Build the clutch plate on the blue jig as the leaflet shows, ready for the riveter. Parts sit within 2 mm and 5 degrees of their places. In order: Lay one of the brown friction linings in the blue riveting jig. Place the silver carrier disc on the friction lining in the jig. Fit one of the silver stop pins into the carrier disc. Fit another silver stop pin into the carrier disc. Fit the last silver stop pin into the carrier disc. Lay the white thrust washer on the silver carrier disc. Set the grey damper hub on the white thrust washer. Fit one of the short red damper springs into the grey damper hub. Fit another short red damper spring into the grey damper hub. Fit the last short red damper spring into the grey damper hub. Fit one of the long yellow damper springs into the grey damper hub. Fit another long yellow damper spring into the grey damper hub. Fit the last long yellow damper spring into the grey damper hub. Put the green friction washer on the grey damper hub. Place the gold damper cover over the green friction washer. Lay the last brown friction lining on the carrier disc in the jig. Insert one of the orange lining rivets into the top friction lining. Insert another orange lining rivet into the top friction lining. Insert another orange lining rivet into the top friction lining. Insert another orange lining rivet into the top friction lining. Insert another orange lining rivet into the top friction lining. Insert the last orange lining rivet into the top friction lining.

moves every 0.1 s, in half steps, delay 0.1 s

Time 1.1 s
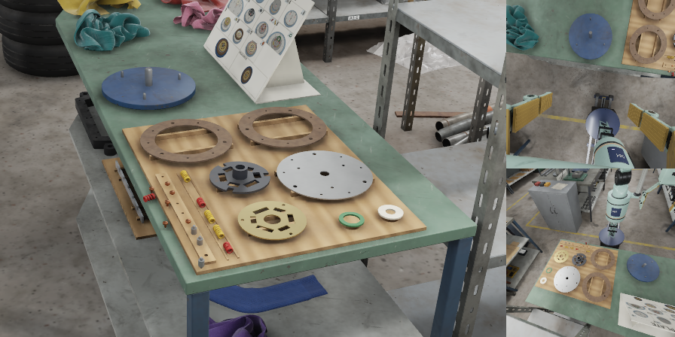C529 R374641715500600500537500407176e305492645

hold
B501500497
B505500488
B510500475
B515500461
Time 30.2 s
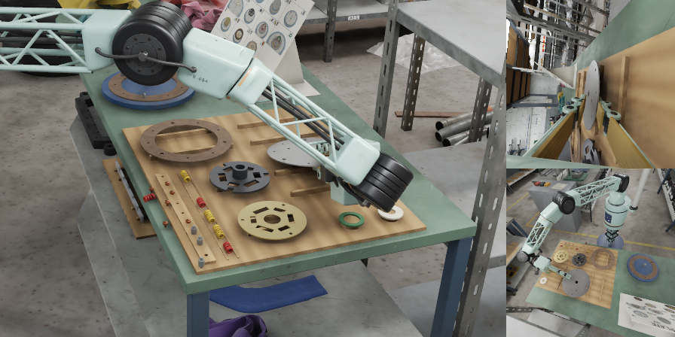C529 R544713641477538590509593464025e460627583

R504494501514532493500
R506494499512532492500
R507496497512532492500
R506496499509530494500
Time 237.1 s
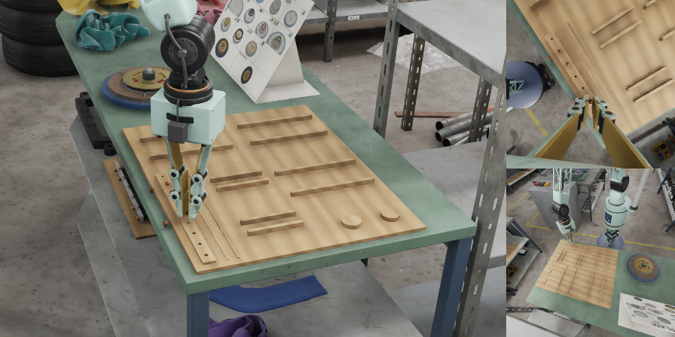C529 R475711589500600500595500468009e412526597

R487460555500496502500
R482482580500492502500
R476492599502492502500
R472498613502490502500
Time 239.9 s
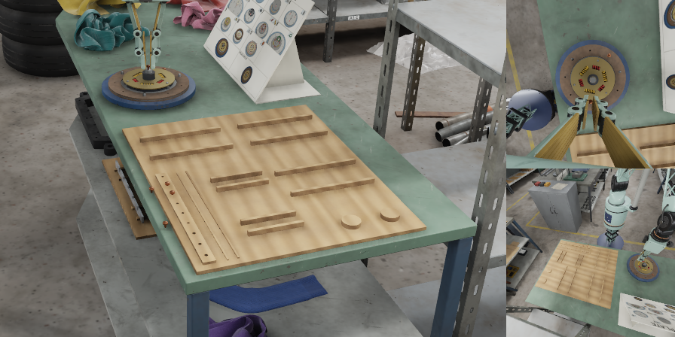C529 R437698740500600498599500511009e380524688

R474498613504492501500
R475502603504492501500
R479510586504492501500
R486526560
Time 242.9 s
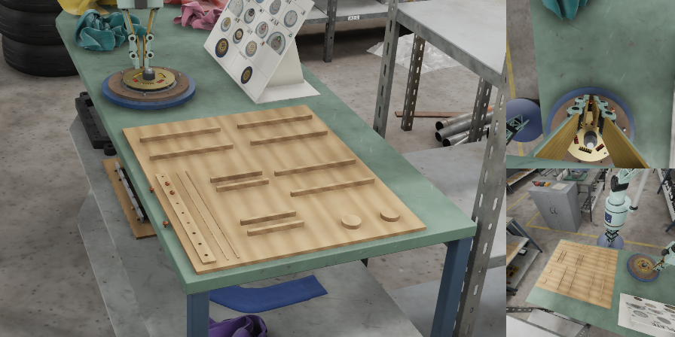C529 R429714772500600500598500520009e379541710

hold
hold
hold
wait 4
R500490500500500500504
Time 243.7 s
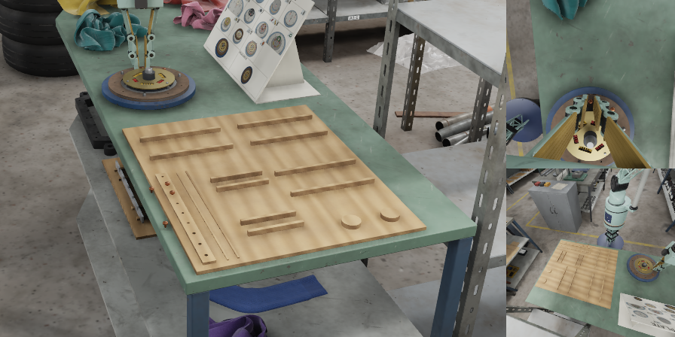C529 R429714772500600500598500520016e379541710

R500472498
R502446488500502500500
R505432476500504500500
R509438457500506502500
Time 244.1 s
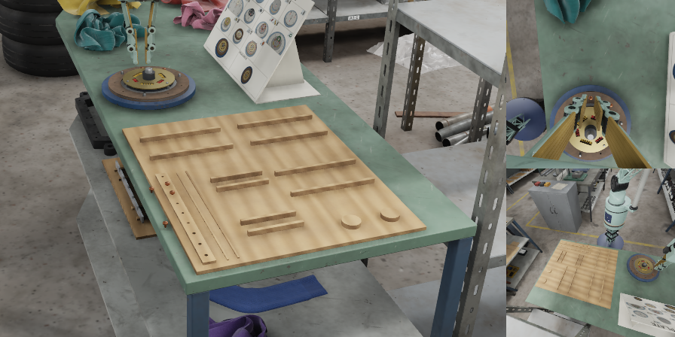C529 R429706770501600500598499519020e378538708

R514454440498510502500
R520476418498514502500
R523490403498516502500
R526500391498518502500
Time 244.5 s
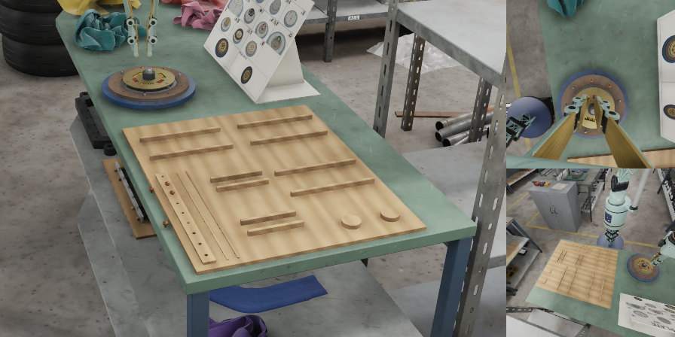C529 R433698754501600500599499510020e378527695

R524502389498518502500
R524502391498518500500
R526502389498518500500
R526504389498518502500
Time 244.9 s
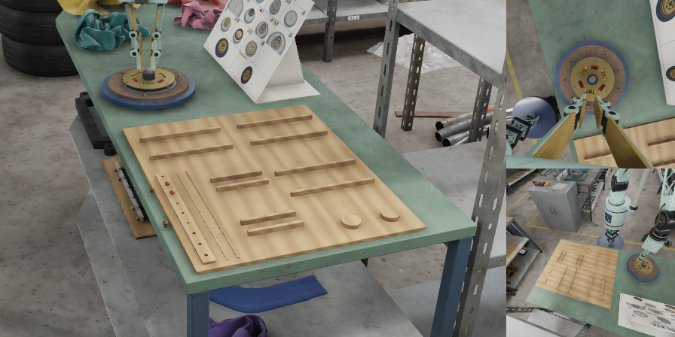C529 R437698734500600501600500499020e381523685

R526504389496516501500
R524504389496516501500
R526504389496518499500
R526502389496518499500
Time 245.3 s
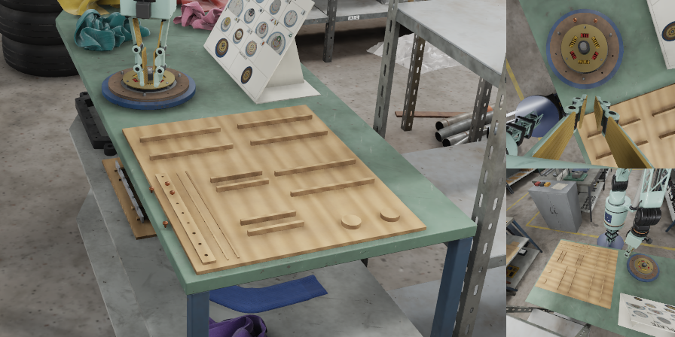C529 R443699711500600501599501486020e386519672

R526504389496518499500
R524504389496518499500
R526504389496518499500
R524504391496518499500
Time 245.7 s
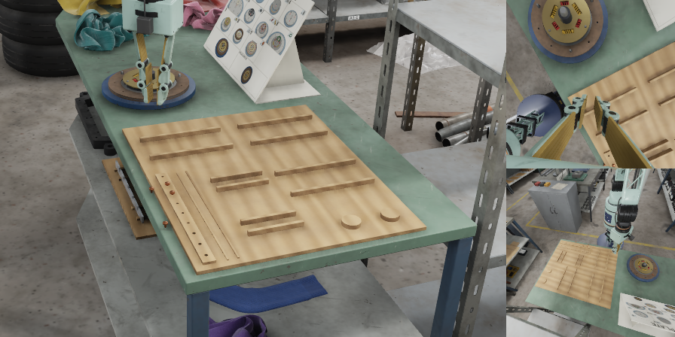C529 R448700688500600502596500474020e390517659

R526504391496518499500
R526504389496518501500
R526502389496518499500
R526504389496518499500
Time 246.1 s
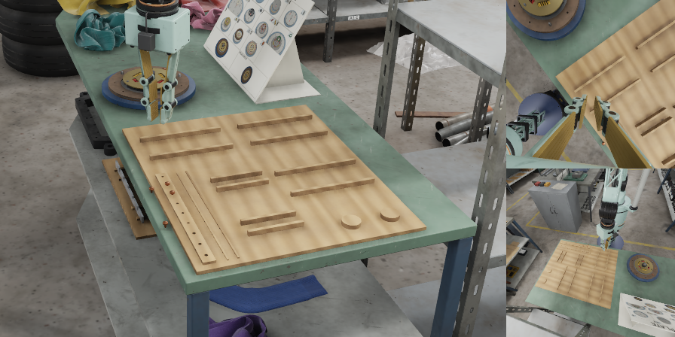C529 R453701665500600502592501461020e394515646

R526502389496518499500
R526504389496518499500
R526504389496516499500
R526504389496516499500
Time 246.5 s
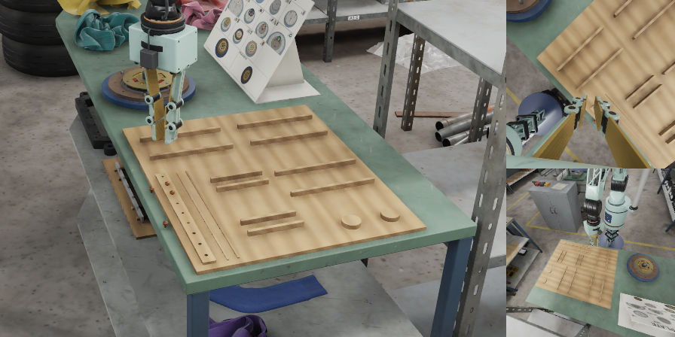C529 R458701643500600502586501450020e398515631

R526504391496518499500
R523506403496516499500
R521508416496514499500
R516522442494510499500
